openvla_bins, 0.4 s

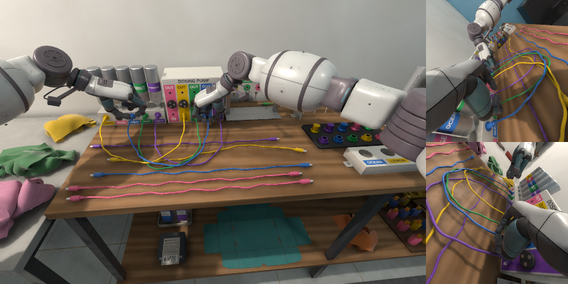R -21 -83 770, -1 63 78, -100 -4 2, 0, tips 25 47 134, 28 67 135, 9 54 88. L -277 -89 687, 19 57 80, -96 27 3, 4, tips 24 -40 133, 27 -76 135, 9 -54 92. Base. Head -5 38. Camera 1247, 0 -79 -62

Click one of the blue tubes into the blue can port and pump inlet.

127 124 135 128 129 128 0 128 128 128 128 128 128 128 128 128 128 128 128 128 128 128 10 128 128 128 128 128 128 128 128 128 128 128 128 128 128
